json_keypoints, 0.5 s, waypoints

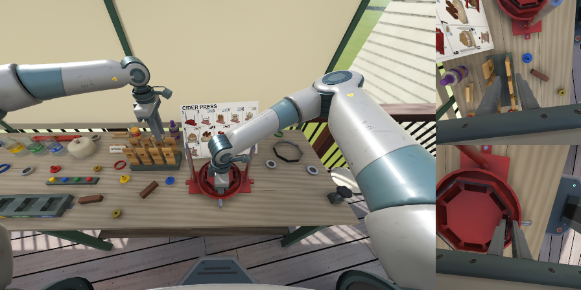R 432 -18 83, 1 0 -100, -100 0 -1, 14. L 604 239 243, 0 0 -100, -100 -1 0, 34. Base. Head -1 46. Camera 137 0 665, 69 -1 -72, -2 -100 0
{"right": {"points": [431.1, -17.9, 202.7, 448.9, -18.3, 82.9, 415.2, -18.2, 82.6]}, "left": {"points": [603.5, 239.3, 363.4, 577.1, 238.7, 243.3, 630.9, 239.1, 243.5]}, "base": [0.0, 0.0, 0.000], "head": [-0.019, 0.804]}

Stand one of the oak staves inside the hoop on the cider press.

{"right": {"points": [430.0, -22.4, 278.3, 447.9, -22.7, 158.5, 414.2, -22.6, 158.2]}, "left": {"points": [604.4, 234.7, 311.9, 577.9, 234.3, 191.9, 631.6, 234.2, 192.0]}}
